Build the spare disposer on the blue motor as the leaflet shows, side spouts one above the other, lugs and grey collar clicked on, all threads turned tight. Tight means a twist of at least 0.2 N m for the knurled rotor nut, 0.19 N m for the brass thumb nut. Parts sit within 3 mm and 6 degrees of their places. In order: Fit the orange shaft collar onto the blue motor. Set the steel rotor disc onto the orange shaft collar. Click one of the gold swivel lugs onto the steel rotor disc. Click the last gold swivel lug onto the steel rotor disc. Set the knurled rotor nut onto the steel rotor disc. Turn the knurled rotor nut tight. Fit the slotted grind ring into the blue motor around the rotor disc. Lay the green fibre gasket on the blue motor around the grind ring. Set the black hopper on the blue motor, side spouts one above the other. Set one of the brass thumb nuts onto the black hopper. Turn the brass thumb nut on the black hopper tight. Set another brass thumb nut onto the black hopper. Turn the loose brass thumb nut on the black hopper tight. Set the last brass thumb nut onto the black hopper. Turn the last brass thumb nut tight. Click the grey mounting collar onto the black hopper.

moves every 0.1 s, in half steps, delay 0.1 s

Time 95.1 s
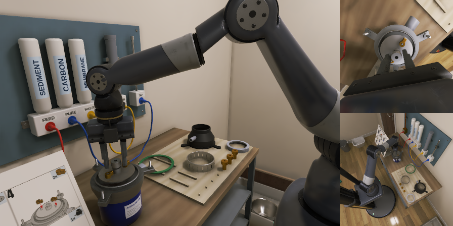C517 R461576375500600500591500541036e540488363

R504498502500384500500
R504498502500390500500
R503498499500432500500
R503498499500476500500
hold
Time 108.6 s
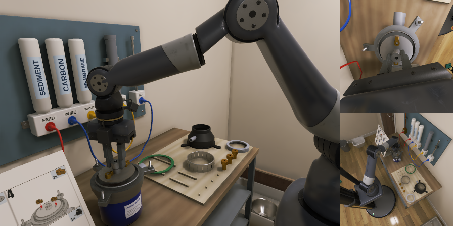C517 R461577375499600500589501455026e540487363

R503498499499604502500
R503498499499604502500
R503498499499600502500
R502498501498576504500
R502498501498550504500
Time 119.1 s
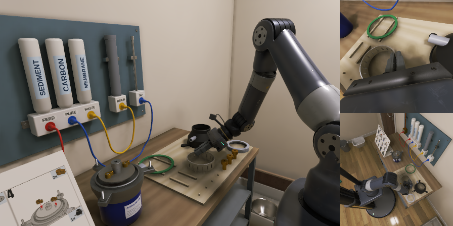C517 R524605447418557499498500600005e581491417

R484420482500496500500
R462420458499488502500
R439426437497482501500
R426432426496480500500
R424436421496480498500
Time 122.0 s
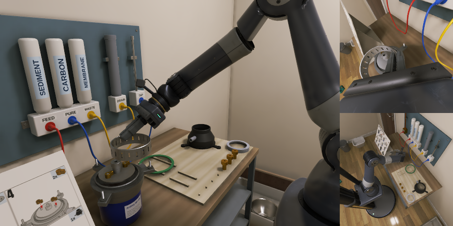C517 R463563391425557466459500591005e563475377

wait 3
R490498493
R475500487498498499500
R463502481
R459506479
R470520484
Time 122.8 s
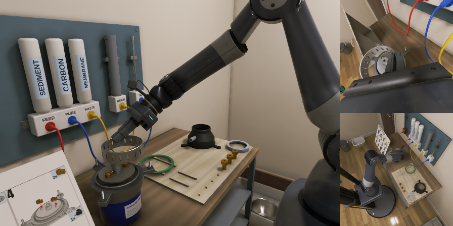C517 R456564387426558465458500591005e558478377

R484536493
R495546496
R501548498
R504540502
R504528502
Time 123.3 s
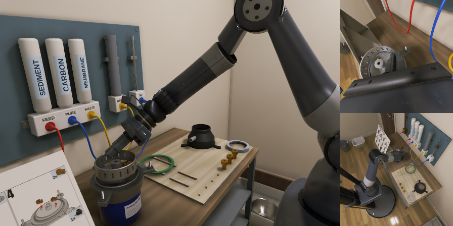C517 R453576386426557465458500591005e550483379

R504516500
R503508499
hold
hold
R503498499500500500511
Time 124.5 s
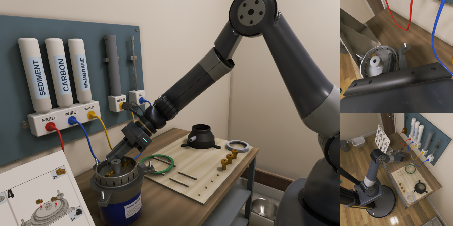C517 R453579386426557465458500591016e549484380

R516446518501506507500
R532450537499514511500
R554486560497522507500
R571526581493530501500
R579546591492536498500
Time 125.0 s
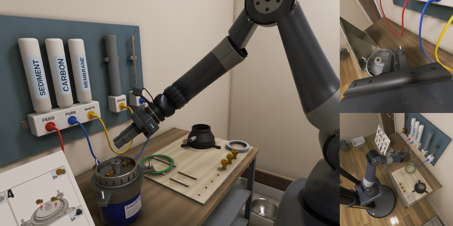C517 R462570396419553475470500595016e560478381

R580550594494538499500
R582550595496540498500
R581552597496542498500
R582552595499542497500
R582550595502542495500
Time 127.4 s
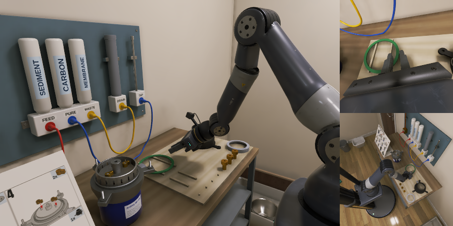C517 R499602446425558532539500592020e561489404

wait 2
R486510507
R472520513
R465526515
R466526513
R473520510502500501500
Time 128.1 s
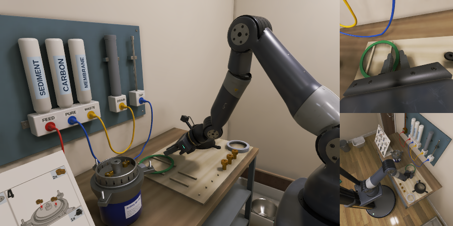C517 R492608449425558532539500592020e555495407

R485514509
R491510505
hold
R500500500
hold
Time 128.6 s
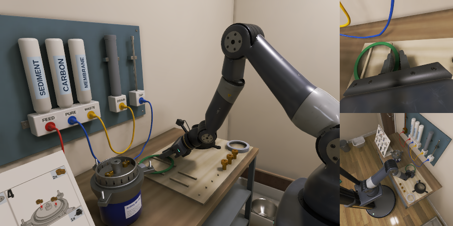C517 R489611451425557532539500592020e553498408

hold
R501498498500500500480
hold
hold
hold
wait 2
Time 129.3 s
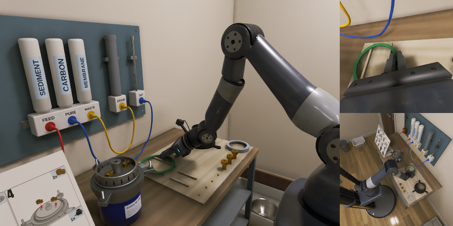C517 R489611450425557532539500592009e553498408

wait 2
R502478501
R503456499
R502428492503494503500
R499408482506488507500
R502390466510482507500
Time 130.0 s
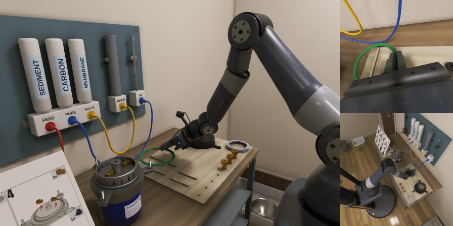C517 R489596449422555530535499594009e559489402

R500382452515478507500
R493386433515476505500
R485398418516474503500
R474416402516470499500
R464434391515468496500
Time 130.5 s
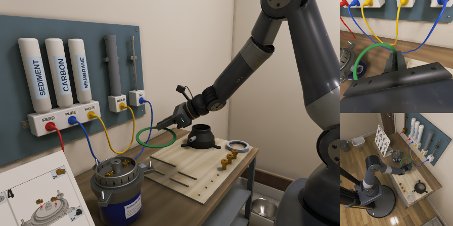C517 R486568430415549519513485598009e573473382

R455452383515470496500
R451464381513474495500
R455470387511480494500
R462474401510484493500
R465484422507488494500
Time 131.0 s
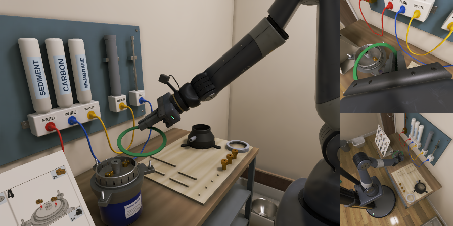C517 R473558399415553506490473596009e577468367

R468496446504492495500
R473508468
R478514486
R487514499
R493508501
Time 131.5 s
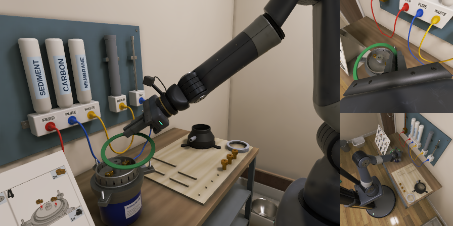C517 R466560391416555504486471595009e572469366

hold
hold
R502500501
hold
hold
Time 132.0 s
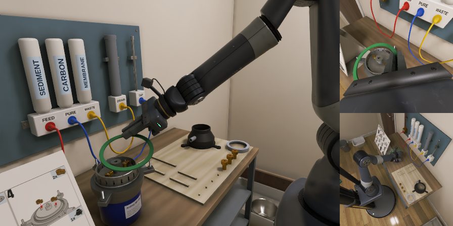C517 R465560391416555504486471595009e571470366

hold
hold
hold
R503498503
hold
R502498501
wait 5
R485498493491496509500
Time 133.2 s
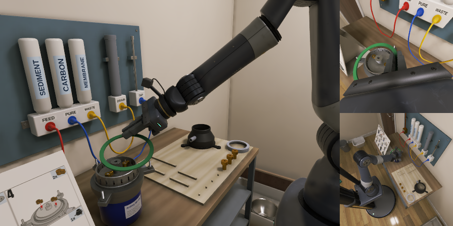C517 R465560391416555504486471595009e571470366

R468500488487494518500
R462508491498498508500
R466520493511502494500
R480536495513504491500
R496546500509504491500
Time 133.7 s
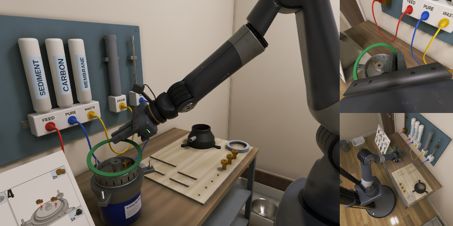C517 R457565389415552504486470594009e562473368

R501540503
R502532501501500498500
R504520502
R503510503
hold
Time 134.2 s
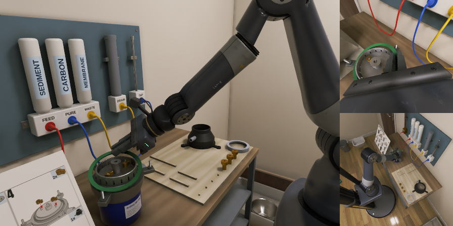C517 R457573389416554505486468594009e557476369

hold
hold
R503498499500500500511
hold
hold
hold
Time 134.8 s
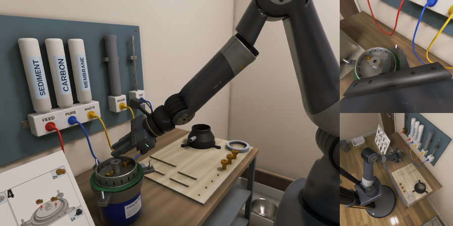C517 R457573389416555505486468594020e557476369

R504490502
R505472502
R521462503
R543464507
R553472509
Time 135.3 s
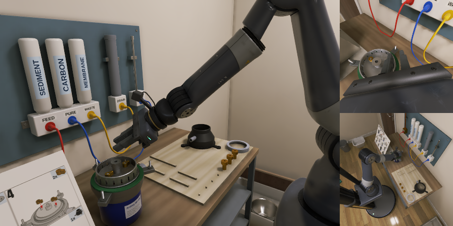C517 R461567390416555505486468594020e564472367

R551480508
R541488506
R528492506
R518494504
R513496501
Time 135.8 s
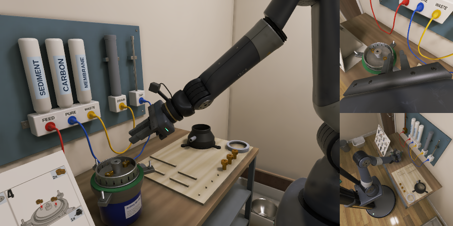C517 R471563391416554505486468594020e573469366

hold
R504498502
hold
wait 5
R509494515500506500540
R518490532498512499540
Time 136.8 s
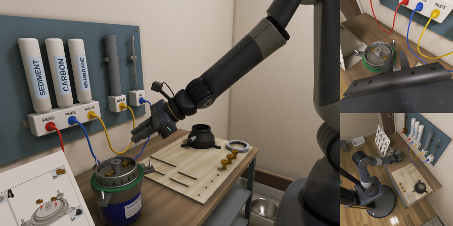C517 R472563392416555506486468594020e574469366

R531498558491528496540
R541512578487544490540
R549518591483556488540
R551520591482564487540
R550518587483570488540
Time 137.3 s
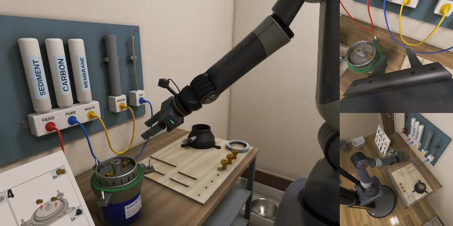C517 R482565411427562529520479596065e577468367

R548514582486572492537
R547512579491574496500
R545512575495576498500
R544512568496574500500
R545510565498574504500
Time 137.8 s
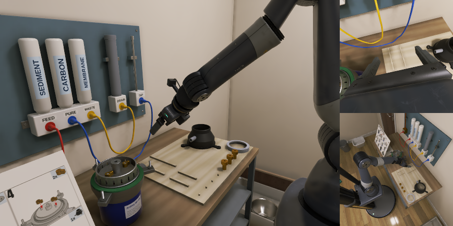C517 R495569432462570561576486564106e571470369

R546510563500576504500
R544510562502576505500
R544510562504574506500
R547510561506574507500
R550512565507574510500
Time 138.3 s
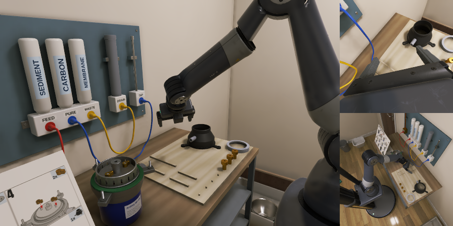C517 R507572449507569572600490499106e558478377

R552514570507572510500
R555516576505570509500
R557520577505564509500
R551524565504550506500
R542528548500534504500
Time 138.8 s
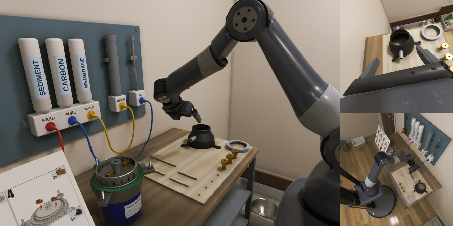C517 R521577469546567558579499438106e549490394

R529526533499518502500
R519520520500506500500
R512514512
R508508506
hold
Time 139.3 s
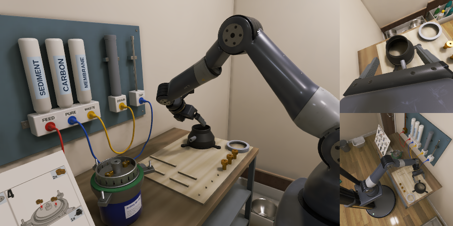C517 R527583476552568552570500429106e549495400

hold
hold
hold
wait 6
R512510508
R523520517
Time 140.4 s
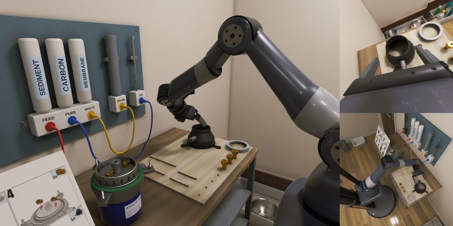C517 R528584476552568552571500429106e549495400

R531528523
R534530527
R532528526
R524524520
R518518515
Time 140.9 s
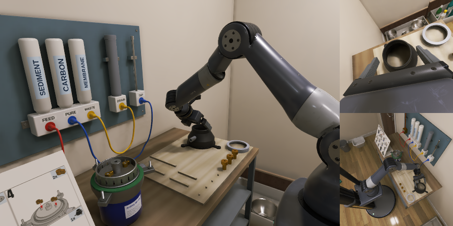C517 R536592483552568552571500429106e550498406

R511514509
R509508504
R505504502
hold
hold
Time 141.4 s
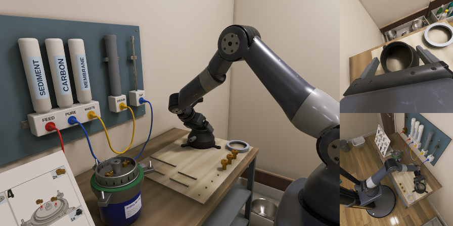C517 R537595485552568552571500429106e550499407

hold
R501500498500500500460
R501500498500500500460
R503498499500500500460
R503498499500500500460
R503498499500500500490
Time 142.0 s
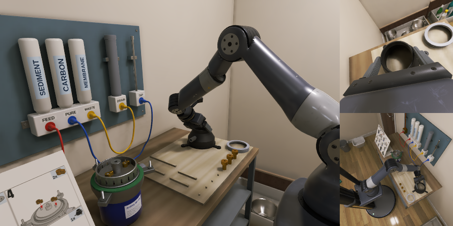C517 R537595484552568552571500429089e550499407

R501498498500500500490
R501498498500500500490
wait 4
R503476499
R502452496500496500500
R496426489505478498500
R488412479511458496500
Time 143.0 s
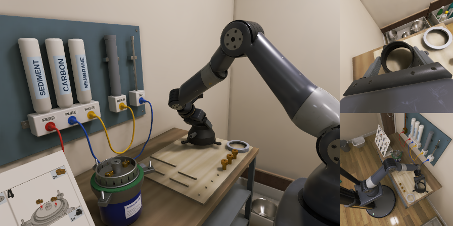C517 R537586484548567556576500435089e554493403

R477416459510444492500
R470430440509434484500
R464450435507428481500
R462464439505430480500
R460470442504430482500
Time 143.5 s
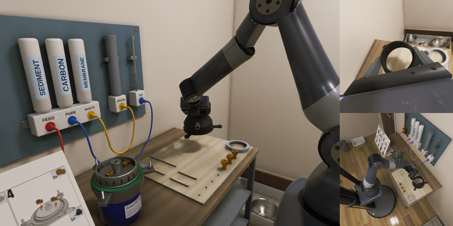C517 R529570471517559579599493484089e564478386

R457474441501428487500
R453476439498428495500
R452476436493430501500
R458478443489440506500
R463480452486450511500
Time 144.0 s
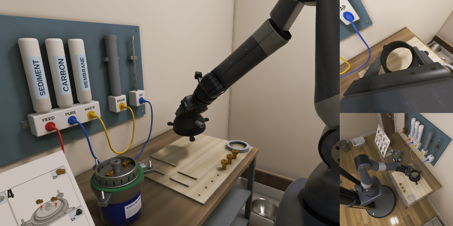C517 R515563453463561570583489554089e582468371

R465482456485456513500
R466480458487458514500
R466480458487458514500
R467480456489456515500
R464476448491448516500
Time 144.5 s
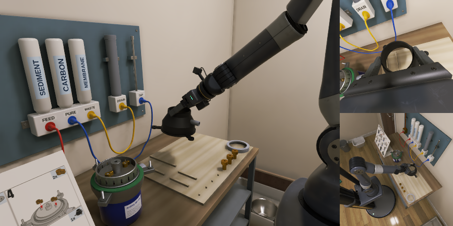C517 R505559440431561539554507584089e587466370

R460472442494440513500
R459474440501434507500
R462476439507430503500
R465476442509432500500
R466478440511432494500
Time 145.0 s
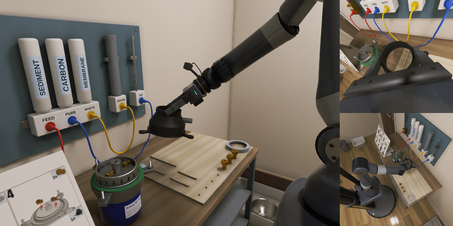C517 R496553424418557496500508600089e585467373

R465478438514432493500
R465476433514434493500
R460474424510436492500
R457474421509440491500
R459486431505452494500
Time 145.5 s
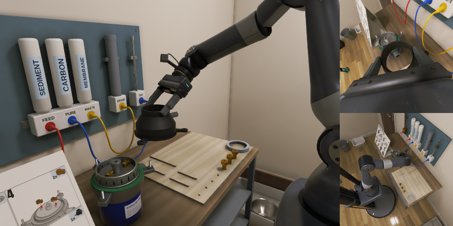C517 R484546403442567453437500577089e574471379

R466498445502466496500
R477508463500484500500
R485510475
R491508485
R496506494500500500500
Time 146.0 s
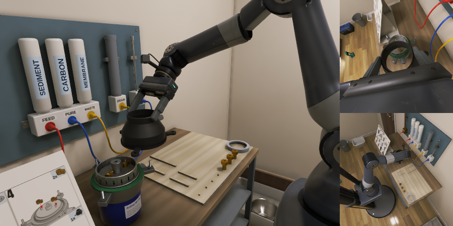C517 R477548393451568445425500567089e568474379

R499502497
hold
R502498501
hold
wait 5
R494498489
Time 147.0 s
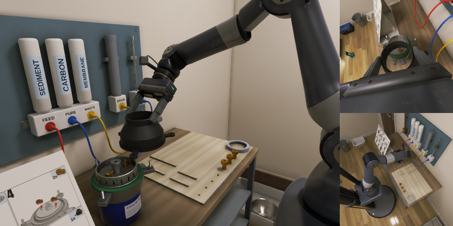C517 R477549393451568445425500566089e567474379

R484498477
R476500471
R473500468
R472498465
R470496464
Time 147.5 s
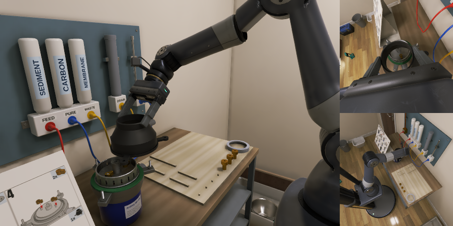C517 R470549385452568445425500566089e564475377

R470498464498498499500
R471500463
R472502465
R473506468
R484520477
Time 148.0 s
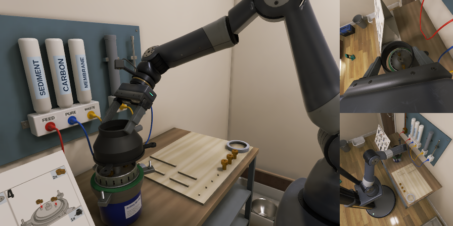C517 R461550375453568444425501566089e559476374

R495532491
R501532498
R502524501
R504512502
R504506502
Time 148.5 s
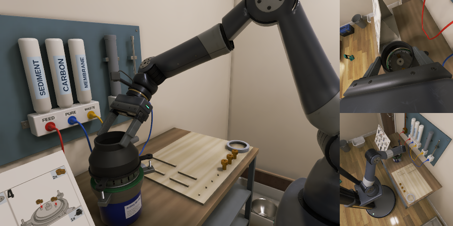C517 R460558374452568444425501566089e556478375

hold
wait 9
R504498502
R506498501
R504500500
R504504500
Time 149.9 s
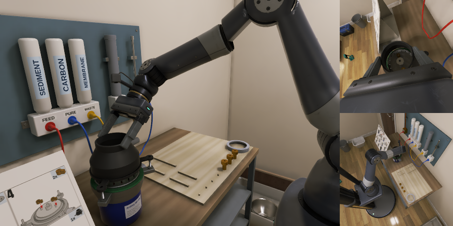C517 R460558374452568444425501566089e556478375

R502506501
R502506501
R502506501
R504508500
R504508500
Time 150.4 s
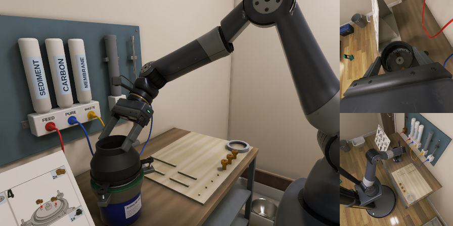C517 R460561374452568444425501566089e555479376

R503506499
R502506501
R502506501
R504508502
R504508500
